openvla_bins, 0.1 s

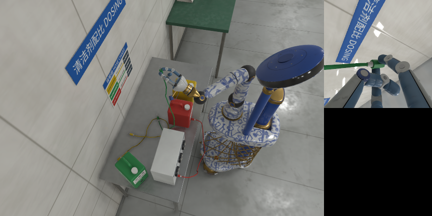R 3 -190 1253, -83 -53 -14, 35 -31 -88, 22, tips 0 29 102, 13 1 149, -15 4 150. Base. Camera 2559, -8 -52 -85

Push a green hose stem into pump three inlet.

131 131 131 127 130 129 13 128 128 128 128 128 128 128 128 128 128 128 128
